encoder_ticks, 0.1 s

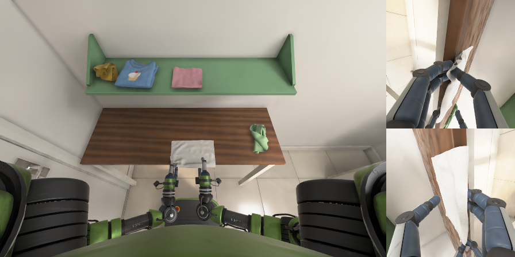R joints -75 -27 97 -108 -81 -61, 356 -51 823, 89 5 -45, -45 7 -89, 37, tips 0 -28 145, 12 27 146, -12 26 147. L joints -72 -34 97 -109 -80 -54, 344 109 806, 88 -6 -47, 47 7 88, 0, tips 0 7 146, 12 -4 146, -12 -3 146. Torso joints 625. Base. Camera 99 0 1616, 52 0 -85, 0 -100 0
1199,1739,3146,823,1127,1355,37,0,-28,145,12,27,146,-12,26,147,1225,1659,3156,809,1137,1431,0,0,7,146,12,-4,146,-12,-3,146,625,0,0,2048

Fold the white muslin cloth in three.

1223,1715,3163,817,1149,1367,37,0,-27,145,12,27,146,-12,26,147,1227,1659,3155,809,1138,1432,0,0,-19,131,12,14,137,-12,15,137,625,0,0,2048
